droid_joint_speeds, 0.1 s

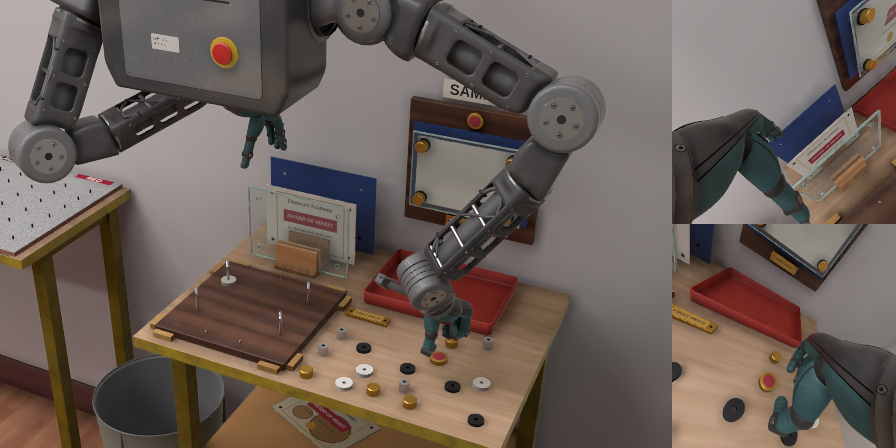R joints -2 75 -97 110 -53 -61 145, 85 -380 50, 0 3 -100, 97 -24 0, 25, tips 16 19 106, 17 74 107, 6 44 74, -10 40 66. L joints -32 13 -34 142 -23 -74 22, 278 82 259, 0 1 -100, -98 18 1, 96, tips 15 12 123, 21 -106 124, 4 -106 125, -13 -107 122. Torso joints 587. Base. Camera -1231 -764 1025, 80 36 -47, 42 -91 1

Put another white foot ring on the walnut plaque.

[-0.09, 0.04, 0.06, -0.52, -0.14, 0.21, 0.59, 0.74, 0.000, 0.000, 0.000, 0.000, 0.000, 0.000, 0.000, 0.000, 0.000, 0.000, 0.000, 0.000, 0.00, 0.00, 0.01, 0.00, 0.01, 0.00, 0.00, 0.00, 0.000, 0.000, 0.000, 0.000, 0.000, 0.000, 0.000, 0.000, 0.000, 0.000, 0.000, 0.000, 0.000, 0.000, 0.000, 0.00]
